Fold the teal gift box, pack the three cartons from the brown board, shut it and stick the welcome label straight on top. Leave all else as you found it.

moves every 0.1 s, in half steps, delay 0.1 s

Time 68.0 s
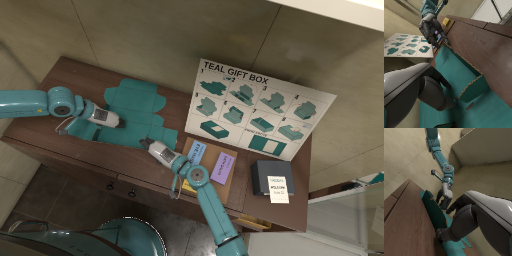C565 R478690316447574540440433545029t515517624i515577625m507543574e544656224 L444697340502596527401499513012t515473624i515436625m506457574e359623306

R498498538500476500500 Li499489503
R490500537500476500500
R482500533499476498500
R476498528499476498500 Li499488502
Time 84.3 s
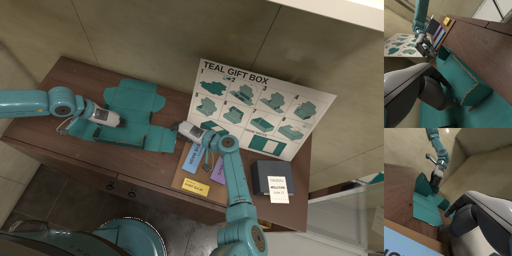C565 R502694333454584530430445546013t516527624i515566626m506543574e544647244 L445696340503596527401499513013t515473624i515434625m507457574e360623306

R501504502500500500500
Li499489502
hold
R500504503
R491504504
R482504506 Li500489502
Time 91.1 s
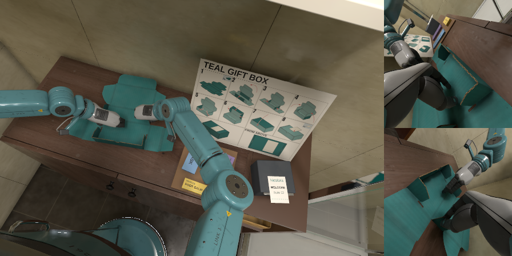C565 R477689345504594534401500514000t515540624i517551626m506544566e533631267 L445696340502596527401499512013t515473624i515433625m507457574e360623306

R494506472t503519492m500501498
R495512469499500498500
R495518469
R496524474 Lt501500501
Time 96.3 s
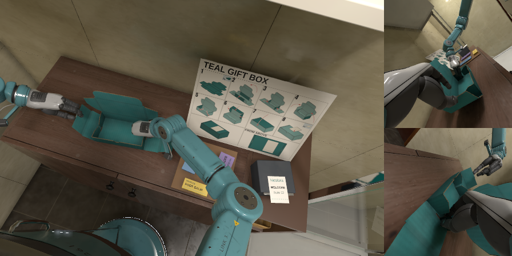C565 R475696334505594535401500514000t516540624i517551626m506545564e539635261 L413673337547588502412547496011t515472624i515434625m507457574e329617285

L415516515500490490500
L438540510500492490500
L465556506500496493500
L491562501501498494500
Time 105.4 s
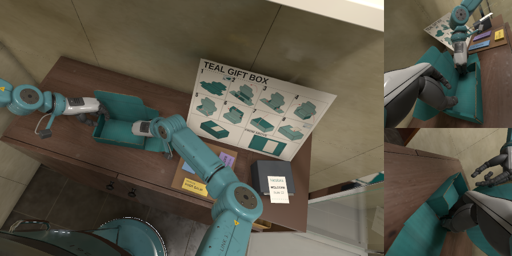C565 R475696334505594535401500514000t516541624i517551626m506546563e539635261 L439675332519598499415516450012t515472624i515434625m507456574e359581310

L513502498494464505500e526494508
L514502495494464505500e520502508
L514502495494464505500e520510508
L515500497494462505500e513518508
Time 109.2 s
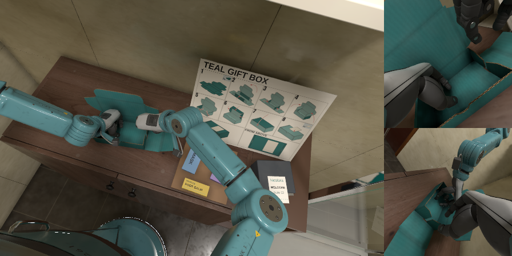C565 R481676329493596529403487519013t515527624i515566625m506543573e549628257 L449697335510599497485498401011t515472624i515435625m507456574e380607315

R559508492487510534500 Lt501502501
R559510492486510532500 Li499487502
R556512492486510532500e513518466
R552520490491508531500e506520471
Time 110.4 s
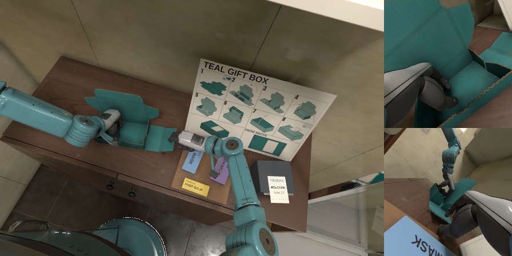C565 R502694322451585520422447533013t515527624i515566625m506543574e548644241 L449697335510599497485499401013t515473624i515434625m507456574e380607315

Li498486502
R500502503
R486502505
R469502508
R460498509499500498500 Lt500502500i499485502
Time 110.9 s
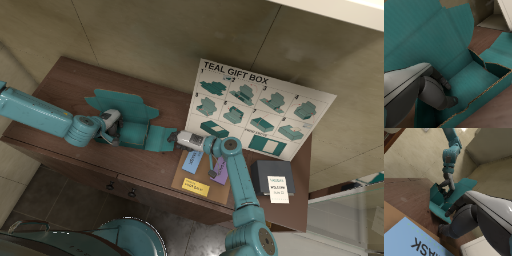C565 R500694322451585520422447533013t515527624i515566625m506543574e548644241 L449697335510599497484499401013t515473625i515434625m507456574e380607315

R461492508498500494500
R463480514496492491500e502482526
R464470521495484489500e494470546
R464462521497486492500
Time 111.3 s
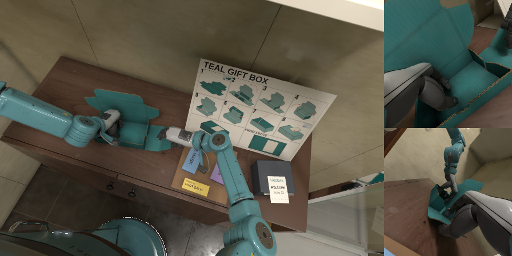C565 R492691324455588517418452530013t515527624i515566625m506543574e547643244 L449697335510599497485499401014t515474624i515434625m507456574e380607315

R462458513
R459462508499498498500 Lt500500501
R453468510t500502500
R445478510t500504500 Li499484502
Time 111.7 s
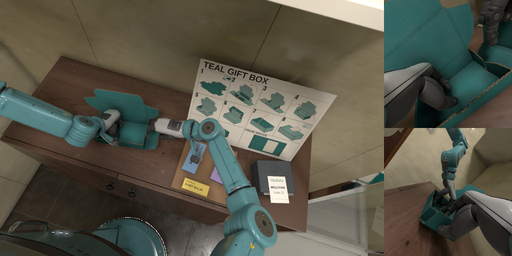C565 R482681327457589514415455527016t515524625i515566625m506544574e546638251 L449696335510599497485499401014t515473625i515434626m507456574e380607315

R450488509t500505499 Li498485502
R498484504 Lt500500499
R561472495501502502500t501502500e538482480
R596464490501504504500t501501500e554476466
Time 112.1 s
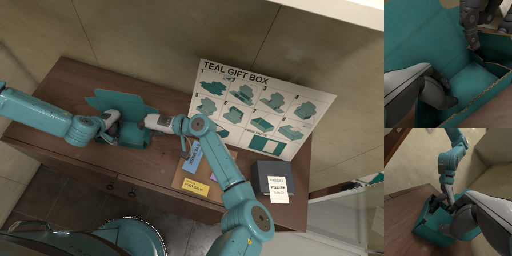C565 R482677327457589514415455527011t515529624i515566625m506543574e548637251 L449696335511599497484499401013t515473624i515434626m507456574e380607315

R599468487501506504500t500499500
R592488488502508506500t500498500
R588512488501510509500 Li499486501
R569536492501508509500
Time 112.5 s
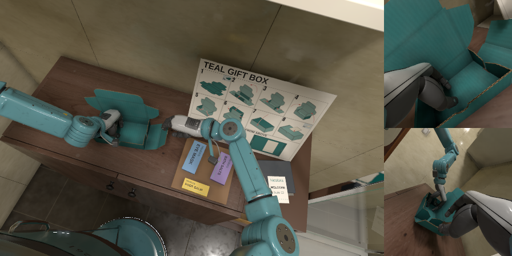C565 R502673324454587518419451532012t515528624i515566625m506543574e556635242 L449696335511599498484499401014t515473624i515433626m507456574e380607315

R542554497503504508500
R516562501502502506500
R495560504501500504500
R471542508500492503500
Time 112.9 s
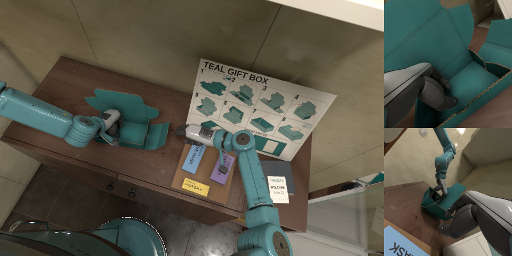C565 R507683323450584520422446532013t515527624i515566625m506543574e554639240 L449697335510599498485499401013t515473624i515434626m507456574e380607315

R451518514500484500500e468502541 Li498486501
R441498518500478500500e468490551
R440484519500474500500
R438478517499474498500
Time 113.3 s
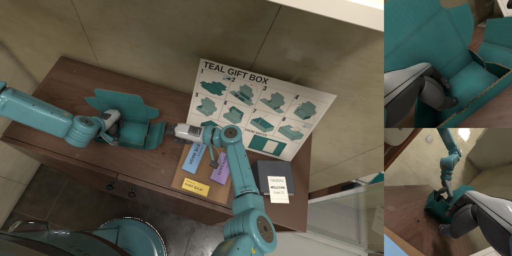C565 R496686325447584514419445522013t515527624i515566625m506543574e547641248 L449697335510599497484499401014t515473624i515433625m507456574e380607315

R437476516499480498500 Lt500498500i500496501
R441480513500488500500 Lt501494499i501504499m500500498
R444488511 Lt501490498i502509498m500500497
R448496510500500497500 Li501509498m500500497
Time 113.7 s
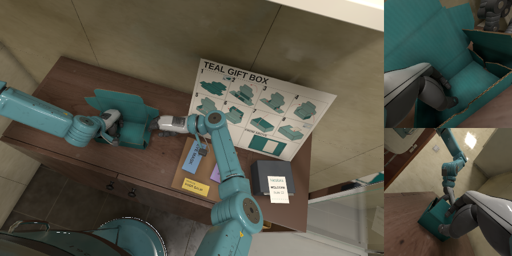C565 R482681328446584507417446511013t515527624i515566625m506543574e538639258 L449697335510599497485499401012t515473624i516435625m507456573e380607315

R454504508500500493500i500501501 Lm500500497
R466514507497500485500 Lm500500497
R475522506496500478500 Lt500504501i499492502m499501503
R484524505496500471500e502480516
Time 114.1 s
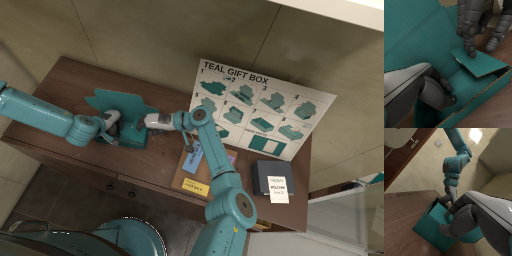C565 R475683329453588506413453512013t515527624i515566626m506543574e536639259 L449697334510599495484497401005t515469623i516442623m507456570e381607315

R492522503495500469500e505476516 Lt500505501i499491502
R500524503497500475500e499484513 Lt500505501i498491502
R503524500498500484500e495494506 Lt500505502i498490503
R506524501499500491500e495500504 Lt500505502i498489503
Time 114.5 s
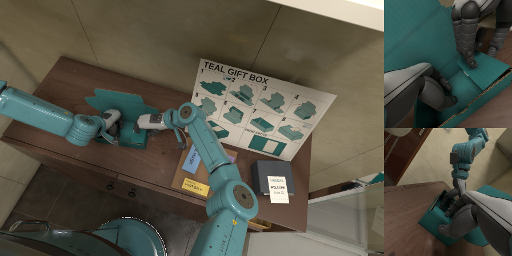C565 R474688329471596504405471512014t515527624i515567626m506543574e536635263 L450697335510599496484497401008t515471623i516440624m506457574e381607315

R507524500499500496500e496502501 Li498488503
R506516501i500499499 Lt501506501i498487502
R501508502499500498500 Lt501506501i498487502
Lt501506501i498486502
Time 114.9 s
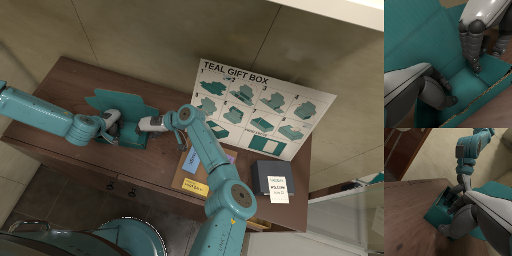C565 R475691329474597504404474513014t515527624i515567625m506544574e535635263 L450697335510599496484498401009t515471624i516438625m506457574e381607315

Li498486502
R501502502t500501500i500501500 Lt501507502i497485502
Rt500504500 Li497485502
R502504503t500504500 Lt501507501i497485502
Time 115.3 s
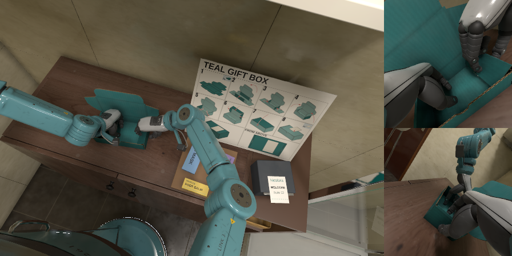C565 R475691329475597503404474513013t515528624i515568625m506544574e535635263 L450697335510599497484498401010t515471625i515436625m506457574e381607315

Rt500504500i500501500
R502502503t500504500 Lt501508501i497486502
R504500502
R504498502t500503500i500501500
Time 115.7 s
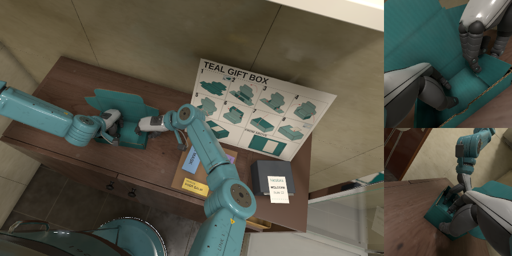C565 R475691329475597503404474513009t515533624i515569625m506544574e535635263 L450697335510599497484498401014t515475625i515434625m506457574e381607315

Rt500503500 Lt501503500i498486501
R500498503t500503500 Lt500503500
Rt500503500 Lt500502500
Rt501506498i501493499m500500499 Lt500501500
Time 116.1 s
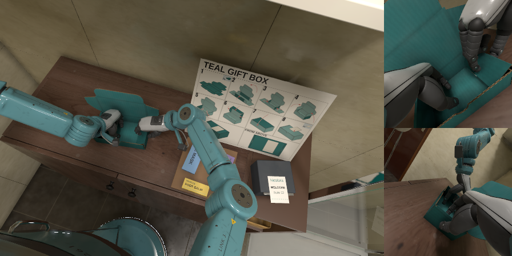C565 R476690329475597503404474513008t515535625i515571625m506544574e535634263 L450697335510599497484498401015t516475625i515434625m506457574e380607315

R501508502t501515494i502483496m500500497
R501514502t502524490i503475492
R500518503m500500497 Lt499500500
R497520502t503520492m500500497 Lt500499500
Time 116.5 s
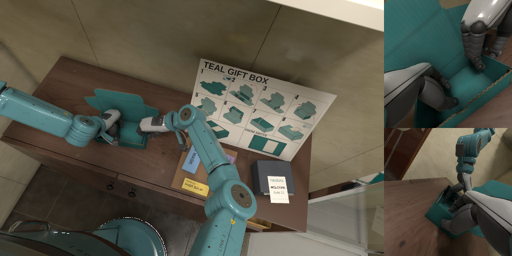C565 R476692329475597504404474513000t516542622i516561623m506543571e535635263 L450697335510599497484499401015t515475625i515433625m506457574e381607315

R495524504t502518492m500500497
R494530502t502516493m500500497 Lt500499500
R493530500i503485494m500500497
Lt500499500
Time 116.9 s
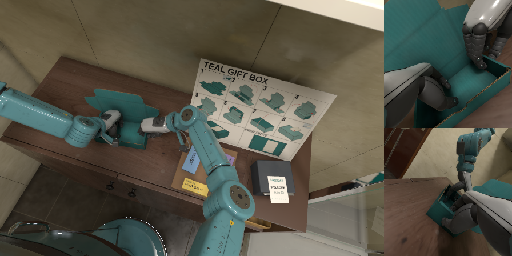C565 R477693329474596504404474513000t516545621i516559623m507544568e534635263 L450697334510599497484499401014t515474625i515432625m506457574e381607315

Rm500500497 Li499489502
hold
Rt501513495i502486495m500500497
R491536501t501509497i501490497m500500497 Lt500499500i499489502
R491544501t500507498i500493498
R492544499t500506498i500495498 Li499490501
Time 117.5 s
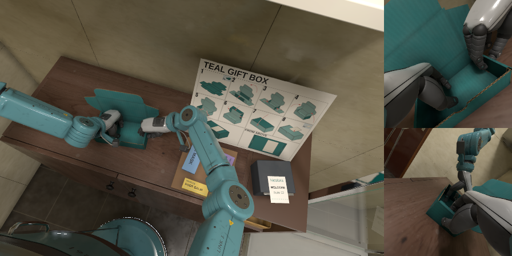C565 R477693329474596504404473512000t517543621i517559623m506546563e534636263 L450696334510599498485499401013t515473625i515432626m506457574e380607315

R494542499t500506498i500497499
Ri500498500
Rt500506498i500499500 Li498490501
Li498491501
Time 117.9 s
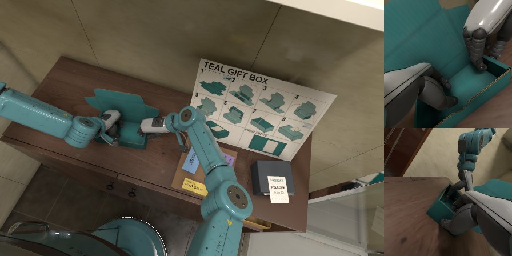C565 R476694329474596505404473512000t517541622i517558623m506546562e533636263 L449697334510599498485499401013t515473624i515432626m506457574e380607315

hold
Rt500506499i499500500
hold
Rt500505499i500501500m500499501 Li499492501
R499526498t500503499i501500500m500500501
R499512498t500500499
R497508500t500499499i500501500
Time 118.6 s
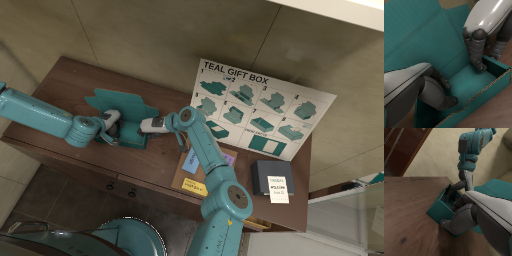C565 R476694329474596505404474512000t516539623i517559623m506546561e533636263 L450697335510599497484499401013t515473625i515433625m506457574e380607315

R497508500t500499500i499502500 Li498492502
Rt500498500i499503500
R499506498t500496500i500504500
R499482498t500496500i500501500m500500501
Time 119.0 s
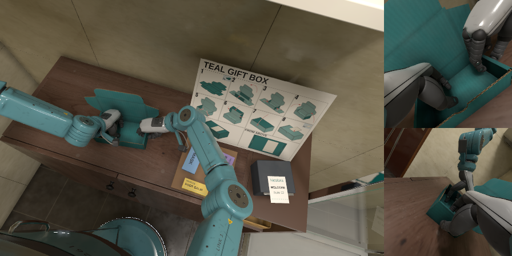C565 R476694329474597504404474513002t516537623i516561623m507546561e533636263 L450697335510599497484499401012t515473625i515434626m506457574e380607315

R500452500i500499500m500500501
R504426505t500495501i500501501m500498505e532466504
R505418504t499494501i499504502m500498507e534462505
R509438506494508505500t499494501i499505502m500499504e526474498
